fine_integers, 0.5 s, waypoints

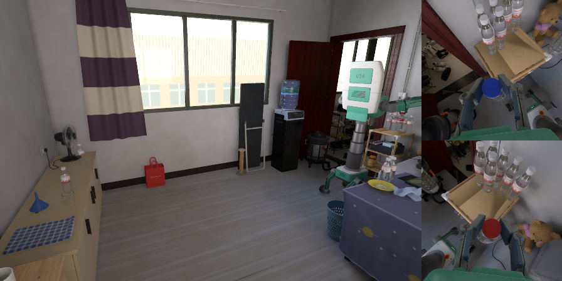R 495 -148 1102, 55 36 -75, 54 -84 0, 27. L 467 175 1102, 61 -23 -76, -35 -94 0, 27. Base. Camera -2692 -1819 1621, 36 89 -29, 93 -38 -1
49534,-14807,110172,-26554,-7806,-9938,2745,46655,17526,110169,27868,-5053,10409,2665,0,0,0

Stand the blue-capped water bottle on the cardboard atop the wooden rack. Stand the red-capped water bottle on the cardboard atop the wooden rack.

49280,-14903,110374,-26538,-7803,-9969,1759,46416,17466,110381,27873,-5064,10446,1756,5437,610,38
